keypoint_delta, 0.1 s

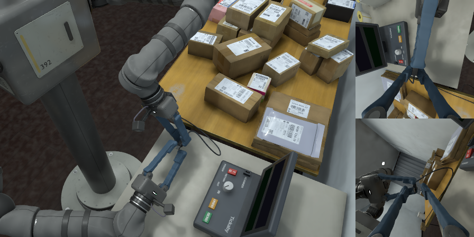R -6 723 449, 54 -22 81, 53 84 -13, 36. L 12 708 479, 45 87 -19, -66 47 58, 15. Camera 878, 0 79 62, 100 0 0

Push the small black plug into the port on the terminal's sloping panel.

R500500500519530496481469505 L500500500510493491490507509
